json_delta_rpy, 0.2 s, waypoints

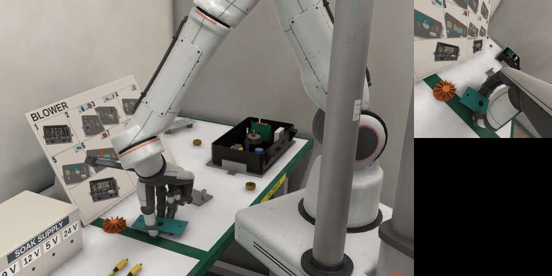R 357 274 24, 2 -2 -100, 67 -74 3, 52, tips 21 29 176, 33 102 178, 9 103 177, -13 57 85, -30 57 76. Camera -547 705 632, 79 -49 -37, -53 -85 0

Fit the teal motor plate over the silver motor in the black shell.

{"arm": {"position": {"x": 0.0, "y": -0.1, "z": 1.4}, "grip": 0.27, "thumb": {"thumb_x": 1.0, "thumb_y": 6.5, "thumb_z": -0.5}, "index": {"index_x": -0.4, "index_y": -3.6, "index_z": -0.5}, "middle": {"middle_x": 0.0, "middle_y": -2.7, "middle_z": -0.8}, "ring": {"ring_x": -1.0, "ring_y": 1.0, "ring_z": -3.0}, "little": {"little_x": 0.0, "little_y": 1.0, "little_z": -3.0}}}
